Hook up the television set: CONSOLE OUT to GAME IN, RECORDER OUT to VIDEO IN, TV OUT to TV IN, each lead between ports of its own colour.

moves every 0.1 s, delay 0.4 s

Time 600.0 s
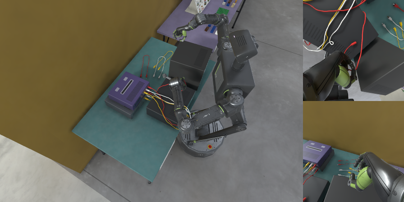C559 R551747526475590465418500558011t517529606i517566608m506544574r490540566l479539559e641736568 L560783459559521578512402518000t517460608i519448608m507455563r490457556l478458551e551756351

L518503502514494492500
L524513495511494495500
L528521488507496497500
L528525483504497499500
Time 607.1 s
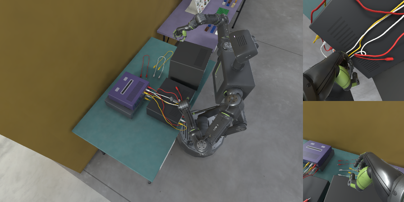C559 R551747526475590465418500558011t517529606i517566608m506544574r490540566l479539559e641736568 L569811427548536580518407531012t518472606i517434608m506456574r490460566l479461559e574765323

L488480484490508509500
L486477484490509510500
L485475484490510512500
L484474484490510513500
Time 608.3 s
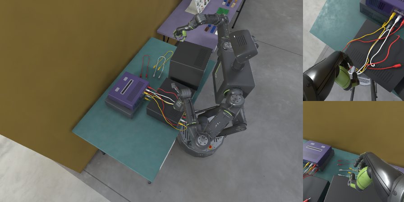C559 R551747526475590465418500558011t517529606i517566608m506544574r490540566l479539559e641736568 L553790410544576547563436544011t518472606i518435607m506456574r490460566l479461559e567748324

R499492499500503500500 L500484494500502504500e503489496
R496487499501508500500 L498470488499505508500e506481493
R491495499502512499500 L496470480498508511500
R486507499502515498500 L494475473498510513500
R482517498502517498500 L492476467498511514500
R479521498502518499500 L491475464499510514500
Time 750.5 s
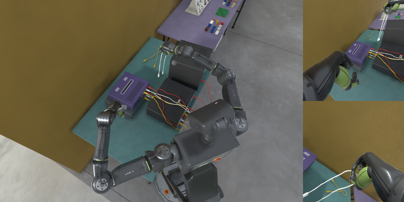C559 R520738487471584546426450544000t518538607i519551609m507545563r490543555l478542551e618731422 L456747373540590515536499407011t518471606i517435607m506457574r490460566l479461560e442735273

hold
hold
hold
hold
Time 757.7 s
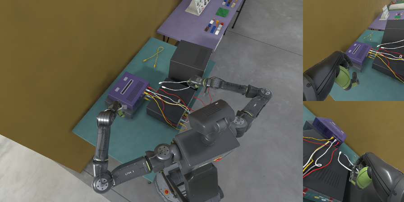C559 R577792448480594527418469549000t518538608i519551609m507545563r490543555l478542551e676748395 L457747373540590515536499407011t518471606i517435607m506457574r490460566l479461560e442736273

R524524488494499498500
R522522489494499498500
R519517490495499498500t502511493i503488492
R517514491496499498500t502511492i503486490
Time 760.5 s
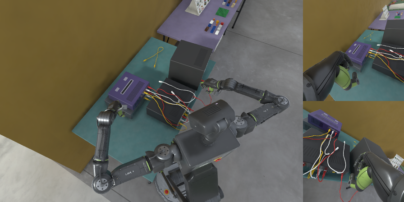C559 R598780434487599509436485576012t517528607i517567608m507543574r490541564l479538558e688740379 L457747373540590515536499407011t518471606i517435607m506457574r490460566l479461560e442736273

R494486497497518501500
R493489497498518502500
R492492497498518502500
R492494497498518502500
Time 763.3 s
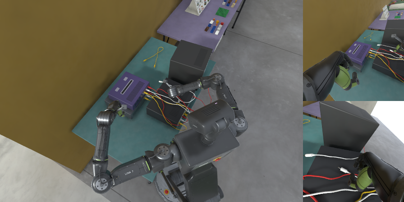C559 R546812447484596522580500560011t517529607i517565608m506543574r490540566l479539560e605743421 L456747373540590515536499407011t518471606i517435607m506457574r490460566l479461560e442736273

hold
hold
hold
hold
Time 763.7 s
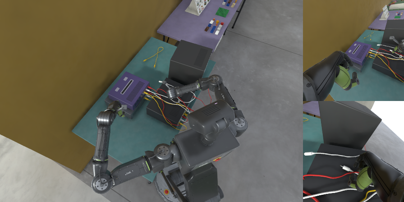C559 R545814447484596522581500559011t517529607i517565608m506543574r490540566l479539560e604745421 L456747373540590515536499407011t518471606i517435608m506457574r490460566l479461560e442736273

R503499500
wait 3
R498500504t501504500i501495500
R496501510
R494502514i500495500
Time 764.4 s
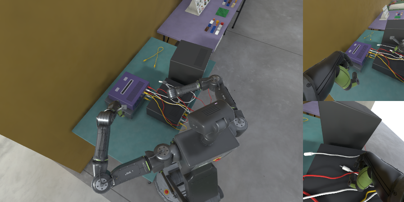C559 R546814447483596522580500559011t517529607i517565608m506543574r490540566l479539560e604745421 L456747373540590515536499407011t518471606i517435607m506457574r490460566l479461560e442736273

R493503516t500502500i500497500
R493504516t500502500
R493505515t499502500
R496506509t500500499i501497499
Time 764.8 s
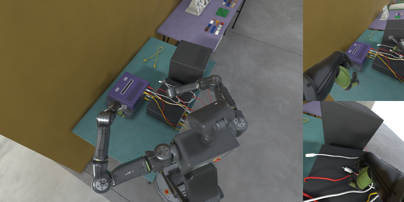C559 R544815451484596522581500559005t518532607i518561608m506543574r490540566l479539560e602745421 L456747373540590515536499407011t518471606i517435608m506457574r490460566l479461560e442736273

R499508504501500500500t500502498i501495498m500500498r500500498l500500498
R501508501t500500499i500499499m499500500r499500500l501500500
R501506499t500501501i499502501m500500501r500500501l500500501
R501504499t500500501m500500501l500500501
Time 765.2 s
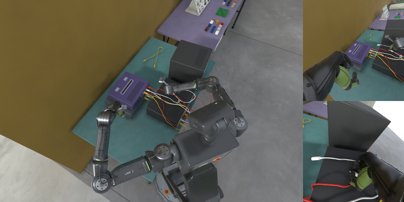C559 R541818457484596522581500559002t517534606i518558608m506543574r490540566l479539560e599748420 L456747373540590515536499407011t518471606i517435607m506457574r490460566l479461560e442736273

R501503499
hold
hold
R502499500
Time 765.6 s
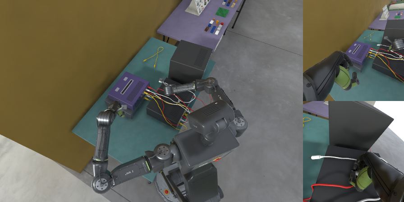C559 R540821458484596522581500559000t518535606i518558608m506543574r490540566l479539560e598750419 L456747373540590515536499407011t518471606i517435607m506457574r490460566l479461560e442736273

hold
Rt500505500i501495500
hold
Ri501494499
Rt500499500i500499499
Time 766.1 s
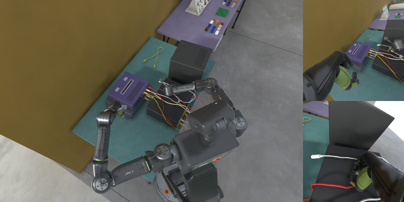C559 R541822458484596522581500559000t518535606i518558608m506543574r490540566l479539560e598750419 L456747373540590515536499407011t518471606i517435608m506457574r490460566l479461560e442736273

Rt501505496i501493495m500500499r500500498l500500499
Rt502513491i503487491m500500497r500500497l501500497
Rt503518489i504483489m500500497
Rt502516490i503485490m500500497r500500497l501500497
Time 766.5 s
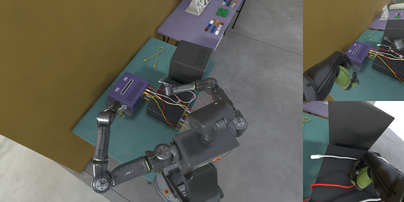C559 R541822458484596522581500559000t518539607i519554609m506543574r490540566l479539560e598750419 L456747373540590515536499407011t518471606i517435607m506457574r490460566l479461560e442736273

Rm500500497r500500497
Rm500500497r500500497l500500498
R500500500m500500497r500500497l500500498
R499499503500502500500e493498498
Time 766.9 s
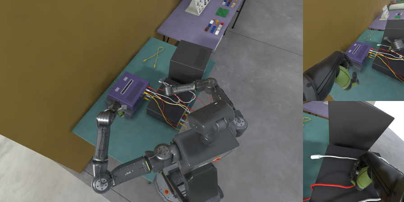C559 R541821458484596522581500559000t518540605i519552607m506543571r490540563l479539557e598750419 L456747373540590515536499407011t518471606i517435608m506457574r490460566l479461560e442736273

R498498505500505500500m500500497r500501497l500501498
R497498508500506500500
R497499508500507500500
R498499508500507500500t502514492i502487492m500501498r499501499l500501499
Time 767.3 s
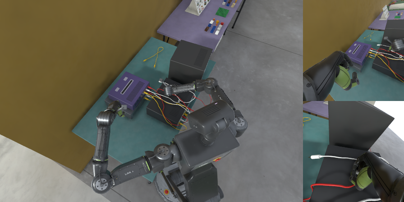C559 R541821458484596522581500559000t518540606i520552607m506543568r491540560l479539555e598750419 L456747373540590515536499407011t518471606i517435607m506457574r490460566l479461560e442736273

R498500507500506500500t502512494i502490494r499502499
R499500506501505500500t501509496i501492496m500501500r499501500
R499500504501504501500t501507497i501494497m500500501l500500501
R500500503t500502499i500498499
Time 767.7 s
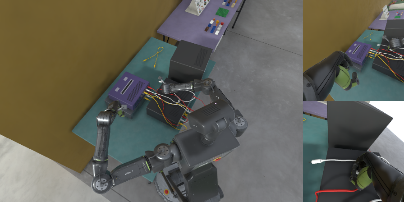C559 R539821462487596523586500551000t518540606i520552607m507543565r491541558l479540553e592751417 L456748373540590515536499407011t518471606i517435607m506457574r490460566l479461560e442736273

R500499502500501500500t501499500i500501500m500499500r500499500l500499500
R501499500t501497500i500503500m500500499l500500499
Rt501494501i500505500
Rt500488500i498513500m500500504r500500503l501500502
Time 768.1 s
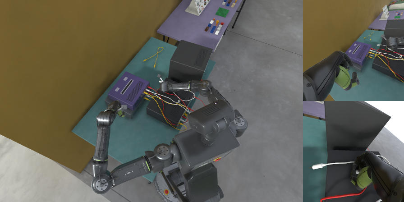C559 R538821464488596525590500545000t517540606i520552608m507544564r490542557l478541552e589752416 L456747373540590515536499407011t518471606i517435607m506457574r490460566l479461560e442736273

Rt500491501i498510500m500499507r500499504l501497503
Rt499496500m500499507l501498505
R501499500m500500506r500501504l500500503
Rt500500499r500500504l500501503
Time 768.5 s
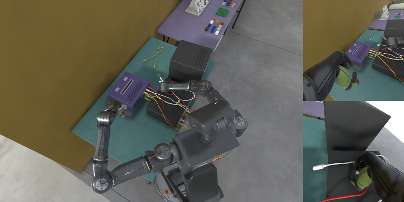C559 R538821464488596524590500544000t518537606i520555608m507544564r490541557l478541552e588752416 L456747373540590515536499407011t518471606i517435607m506457574r490460566l479461560e442736273

Rr500501503l500500502
R501496499r500500502
R502493498r500500502l501500501
R505490490l501500501
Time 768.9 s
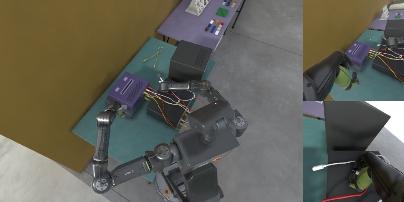C559 R538821464488596525590500544010t517529607i518565608m507543572r490540562l478539557e588752416 L456747373540590515536499407011t518471606i517435607m506457574r490460566l479461560e442736273

R506489481
R507490478e509491505
R507492479 Le500500501
R505495487
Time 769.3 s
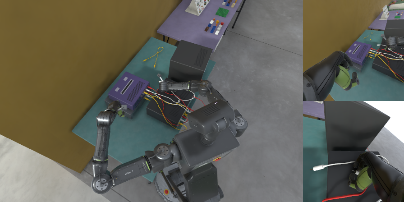C559 R538820464488596525590500544011t517529606i518565608m507543574r490540565l478539559e589752416 L456747373540590515536499407011t518471606i517435607m506457574r490460566l479461560e442736273

R502498495
hold
hold
R501499499500500501500
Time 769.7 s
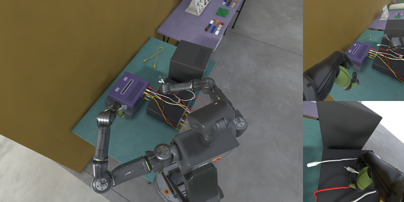C559 R540816455488596525590500544011t518529606i518565608m507543574r490540566l479539559e594747418 L456747373540590515536499407011t518471606i517435608m506457574r490460566l479461560e442735273

hold
hold
R502499500
R502499501
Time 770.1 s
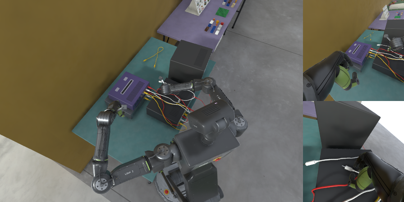C559 R540816454488596525590500544011t518529606i518565608m507543574r490540566l479539559e594748418 L456748373540590515536499407011t518471606i517435607m506457574r490460566l479461560e442736273

R502500506500497500500
R502501511500495500500
R502505510500496500500
R502508505
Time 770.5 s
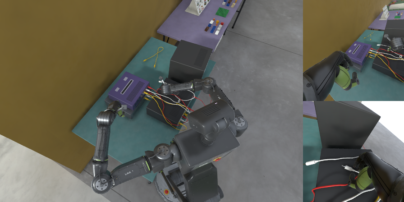C559 R540816454488596525590500544011t518529606i518565608m507543574r490540566l479539559e594748418 L456747373540590515536499407011t518471606i517435607m506457574r490460566l479461560e442736273

R501508500500499500500
R501507499
R501505499
R501503500
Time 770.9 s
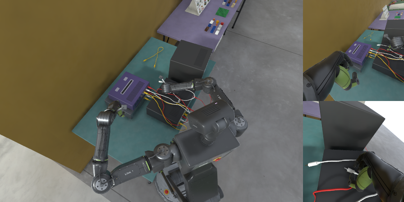C559 R541818458487596524587500549011t518529606i518565608m507543574r490540566l479539559e595748419 L456747373540590515536499407011t518471606i517435607m506457574r490460566l479461560e442736273

R501502500
hold
hold
hold
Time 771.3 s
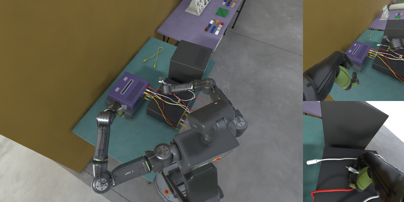C559 R541821458487596524587500549011t518529606i518565608m507543574r490540566l479539559e595750418 L456747373540590515536499407011t518471606i517435607m506457574r490460566l479461560e442736273

R502498499
Rt500505500i500495500
hold
Ri500495500
Ri501495500
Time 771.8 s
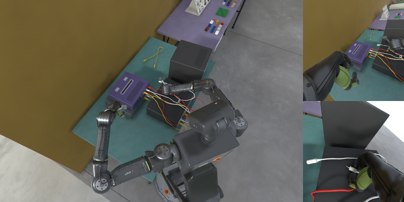C559 R541822458487596524587500549011t518529606i518565608m507543574r490540566l479539559e594751418 L456747373540590515536499407011t518471606i517435607m506457574r490460566l479461560e442736273

Rt500501500i501495500
Rt500498500i500499499
Rt501504497i501494496m500500499r500500498l500500499
Rt501512493i502489492m500500497r500500497l500500497
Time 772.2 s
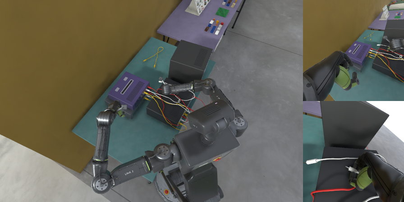C559 R541822458487596524587500549003t518533606i518559608m507543574r490540566l479539559e595751418 L456747373540590515536499407011t518471606i517435608m506457574r490460566l479461560e442736273

Rt502519490i503484490r500500497
Rm500500497r500500497l501501497
Rm500500497r500500497
Ri503483490m500500497r500500497l501501498
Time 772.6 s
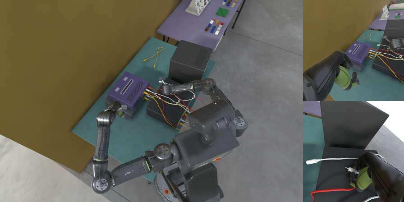C559 R541822458487596524587500549002t518533605i519556607m507543573r490540565l479539559e595751418 L456747373540590515536499407011t518471606i517435607m506457574r490460566l479461560e442736273

R501500499m500500497r500500497l500500498
Rm500500497l500500498
Rm500500497r500501497l500500498
R501501499
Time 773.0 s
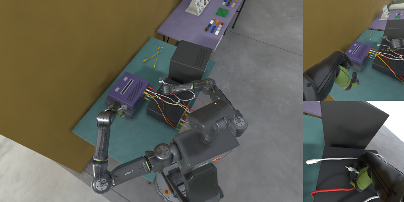C559 R541822458487596524587500549000t518535605i519556607m507544568r490540561l479540555e595751418 L456747373540590515536499407011t518471606i517435607m506457574r490460566l479461560e442736273

R501500499m500501498r500501498l500501498
R501498499
R502495500
R502491500m500501499r500501499l500501500
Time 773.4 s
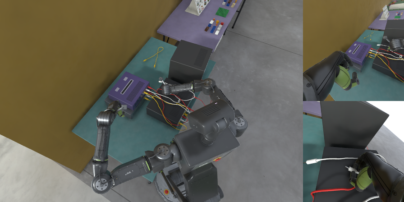C559 R541822458487596524587500549000t518535606i519556608m507544565r490541558l479540553e595751418 L456747373540590515536499407011t518471606i517435607m506457574r490460566l479461560e442736273

R501488500
R501491499
hold
hold
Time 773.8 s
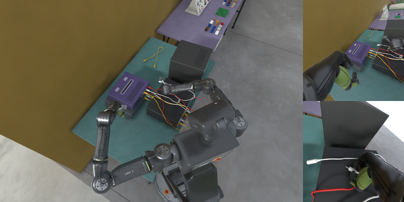C559 R541820458486596524587500549000t518535606i519556608m507545563r490542557l478541551e595750418 L456747373540590515536499407011t518471606i517435607m506457574r490460566l479461560e442736273

hold
R507490502
R513481503
R523476500500499500500
R532476496500499499500e530480508
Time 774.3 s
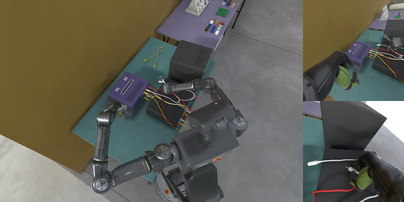C559 R541818458487596524587500549001t518535606i519556608m507545563r490542556l478542551e595749419 L456747373540590515536499407011t518471606i517435607m506457574r490460566l479461560e442736273

R540480493500498498500 Le500500501
R545484489500498498500
R547486487501499498500
R548493485500498498500
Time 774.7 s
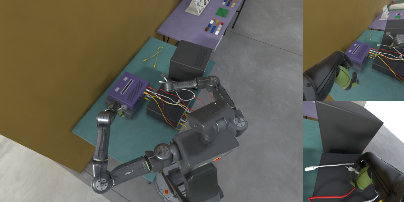C559 R546812459486596524587500550001t518535606i519556608m507545563r490542556l478542551e602745421 L456748373540590515536499407011t518471606i517435607m506457574r490460566l479461560e442736273

R548493485500498498500
R548494485500499498500
R548496485501499497500
R548497485
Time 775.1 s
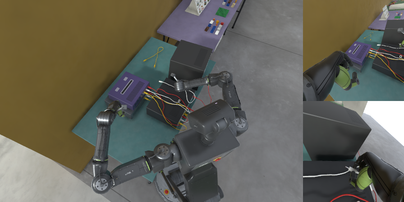C559 R567804453489596525585497552001t518535606i519556608m507545563r490542556l478542551e625737422 L457747373540590515536499407011t518471606i517435607m506457574r490460566l479461560e442735273

R548497485501499498500
R548498485501499498500e542496481
R548499485501499498500
R548499486501499498500
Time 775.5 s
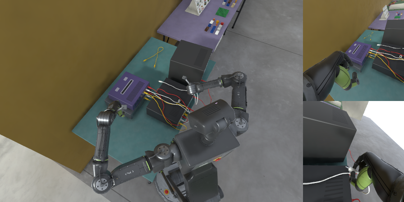C559 R588802447491596526584493554001t518535606i519556608m507545563r490542556l478542551e645736417 L456747373540590515536499407011t518471606i517435608m506457574r490460566l479461560e442735273

R549501488501499498500
R549501492501498498500
R549502497501497497500
R548504502502495497500
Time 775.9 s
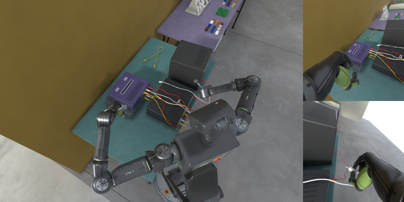C559 R606802441493596527583491556001t518535606i519556608m507545563r490542556l478542551e660735410 L456747373540590515536499407011t518471606i517435608m506457574r490460566l479461560e442735273

R546506510503494498500
R542508519502493498500
R536511528502491497500
R529514536503489497500
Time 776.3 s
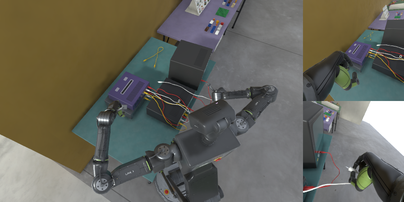C559 R630803438495596528580487559001t518535606i519556608m507545563r490542556l478542551e684739386 L457747373540590515536499407011t518471606i517435607m506457574r490460566l479461560e442735273

R517518540503488498500
R506522541502487498500
R494525540502487498500
R484526538503488498500
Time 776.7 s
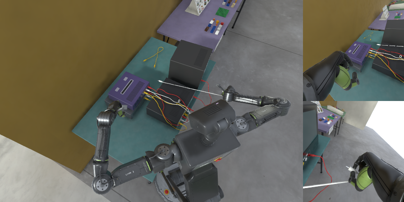C559 R646806445495595530573482566001t519535606i519556608m507545563r490542556l478542551e690741374 L457747372540590515536500407011t518471606i517435607m506457574r490460566l479461560e442735273

R478528535502490499500
R475529531502491500500
R473531528502492500500
R473533525501494500500
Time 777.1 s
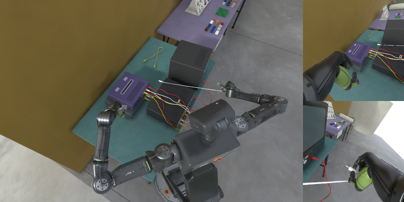C559 R649817465492594532556477579001t519535606i519556608m507545563r490542556l478542551e685742384 L457747373540591515536499407011t518471606i517435607m506457574r490460566l479461560e442735273

R476530520501495500500
R479526516501496500500
R483520511i504483488r499501499
R487515507500499501500
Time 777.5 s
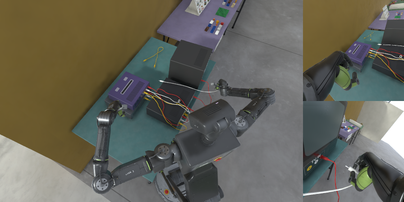C559 R639831478490594533545475586001t519535606i519556608m507545563r490542556l478542551e673747399 L457747373540591515536499407011t518471606i517435607m506457574r490460566l479461560e442735273

R493508504
hold
hold
L501499499
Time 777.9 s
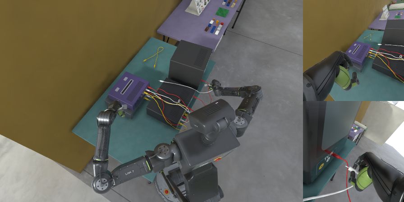C559 R631842485488594533541474588001t519535606i519556608m507545563r490543556l478542551e664753406 L457747373540591515536499407011t518471606i517435607m506457574r490460566l479461560e442735273

R500499499
hold
hold
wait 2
R500499499
